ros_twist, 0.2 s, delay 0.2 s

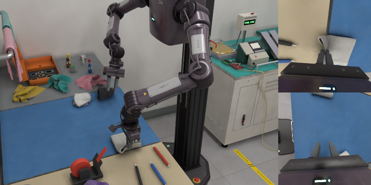R 367 -87 901, 32 34 -88, 94 0 34, 30. L 427 305 823, 0 -17 -99, 0 -99 17, 6. Base. Camera 838 1335 1744, -35 -79 -50, -91 41 -1

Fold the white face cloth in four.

right_twist: {linear: {x: 0.000, y: 0.000, z: 0.000}, angular: {x: 0.00, y: 0.00, z: 0.00}}
right_gripper: {position: 0.030}
left_twist: {linear: {x: -0.004, y: -0.048, z: 0.069}, angular: {x: -0.13, y: 0.00, z: 0.00}}
left_gripper: {position: 0.008}
cmd_vel: {linear: {x: 0.000, y: 0.000}, angular: {z: 0.00}}
